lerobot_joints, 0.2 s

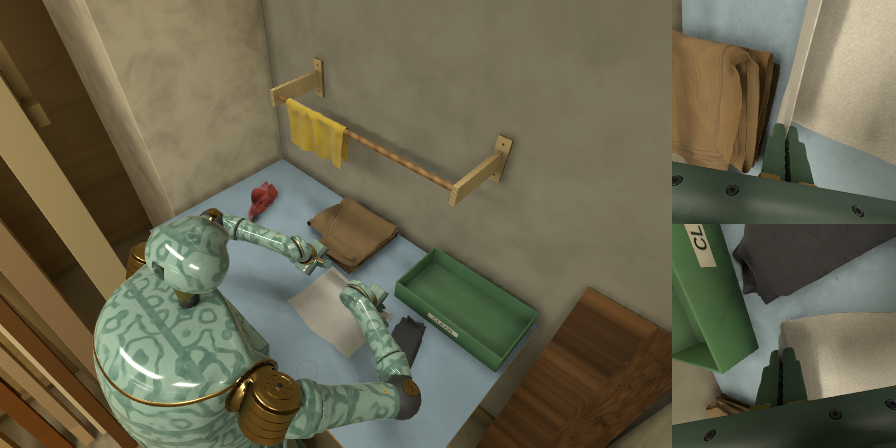R joints 63 30 -76 103 60 -98 10, 543 -118 66, 54 -1 -84, -84 0 -54, 2. L joints 67 35 -81 105 61 -92 10, 542 143 65, 55 1 -84, -84 1 -55, 2. Torso joints 351. Base. Camera -45 -548 1158, 49 52 -70, 71 -70 -2
{"right_j1.pos": 62.9, "right_j2.pos": 30.3, "right_j3.pos": -75.5, "right_j4.pos": 103.3, "right_j5.pos": 60.5, "right_j6.pos": -98.3, "right_j7.pos": 10.5, "right_grip.pos": 2, "left_j1.pos": 67.3, "left_j2.pos": 35.3, "left_j3.pos": -81.4, "left_j4.pos": 105.3, "left_j5.pos": 60.9, "left_j6.pos": -92.3, "left_j7.pos": 9.9, "left_grip.pos": 2, "t1.pos": 350.8, "forward.pos": 0.0, "left.pos": 0.0, "turn_left.pos": 0.0}

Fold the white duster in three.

{"right_j1.pos": 60.4, "right_j2.pos": 31.1, "right_j3.pos": -76.7, "right_j4.pos": 105.3, "right_j5.pos": 55.8, "right_j6.pos": -97.0, "right_j7.pos": 12.3, "right_grip.pos": 0, "left_j1.pos": 65.1, "left_j2.pos": 35.9, "left_j3.pos": -82.4, "left_j4.pos": 107.1, "left_j5.pos": 57.2, "left_j6.pos": -92.0, "left_j7.pos": 11.8, "left_grip.pos": 0, "t1.pos": 350.8, "forward.pos": 0.0, "left.pos": -0.3, "turn_left.pos": 0.0}
